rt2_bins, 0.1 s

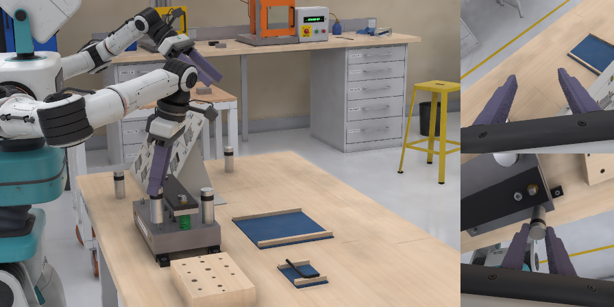R 358 -291 166, -24 10 -97, -35 -94 -1, 29. L 556 192 322, 67 -37 -64, -48 -88 0, 72. Base. Camera 307 -1744 636, 14 95 -27, 99 -16 -3

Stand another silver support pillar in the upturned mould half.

0 129 127 126 128 128 128 255 128 128 128 128 128 128 112 128 128 128
